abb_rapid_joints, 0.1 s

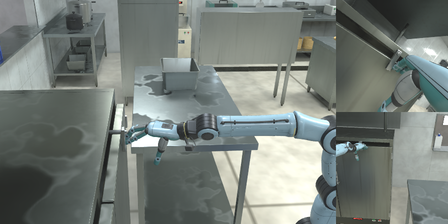R joints -82 -8 12 90 -25 15 26, 353 686 284, 14 56 -82, 21 79 57, 114, tips 18 -13 147, 24 123 149, 5 125 149, -15 125 145, -34 123 122. Camera -694 673 965, 89 -7 -45, -7 -100 1
MoveAbsJ [-82.2,-7.8,11.9,90.3,-24.7,15.0,26.2], vmax, fine, tool0;
g_MoveTo 114.2;
Set_thumb [17.6,-12.7,146.9];
Set_index [24.1,122.9,148.7];
Set_middle [5.1,125.2,149.4];
Set_ring [-14.9,125.1,145.0];
Set_little [-33.6,122.8,122.5];

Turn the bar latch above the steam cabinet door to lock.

MoveAbsJ [-83.3,-8.2,12.7,90.2,-27.5,15.3,29.0], vmax, fine, tool0;
Set_thumb [17.6,-12.9,147.3];
Set_index [26.0,126.5,147.8];
Set_middle [5.4,125.8,148.6];
Set_ring [-14.8,125.1,145.0];
Set_little [-33.8,122.7,122.1];
